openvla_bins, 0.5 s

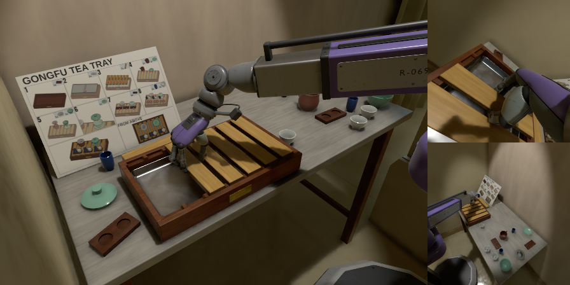R -60 55 798, 4 82 57, -83 34 -43, 39, tips 14 18 122, 24 72 123, 6 72 123, -8 29 64, -17 31 57. Base. Camera 575, -3 -82 -58

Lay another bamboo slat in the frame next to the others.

128 128 128 128 128 128 121 127 116 130 129 140 129 129 139 129 128 128 129 129 128 127 128 128 128
